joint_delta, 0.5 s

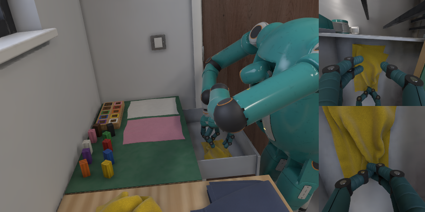R joints 43 52 -70 120 50 -81 78, 284 -179 710, -1 -1 -100, 100 -4 -1, 0, tips 0 -4 145, 12 -2 144, -12 3 147. L joints 77 29 -85 116 -113 83 104, 286 4 804, 1 0 -100, 100 0 1, 34, tips 0 26 145, 12 -25 147, -12 -25 147. Torso joints 482. Base. Camera 522 912 1415, 0 -91 -41, -99 5 -10

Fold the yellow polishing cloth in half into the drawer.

R504521516540559469511500t500515492i500493497m500487493 L500500500500500500500501t500500500i500500500m500500499 B500500500
